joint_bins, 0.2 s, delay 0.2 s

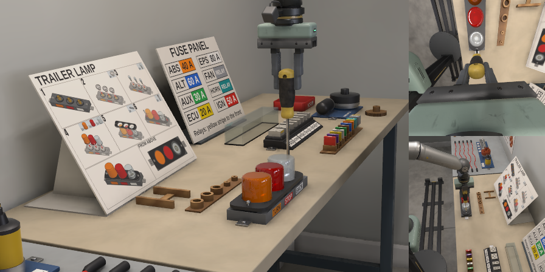R joints 79 12 3 111 -1 57 -79, 142 -424 217, 0 0 -100, 6 -100 0, 31. Torso joints 489. Camera 1404 18 425, -87 -44 -23, -44 90 -4

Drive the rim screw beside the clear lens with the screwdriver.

127 129 127 129 129 127 135 53 128
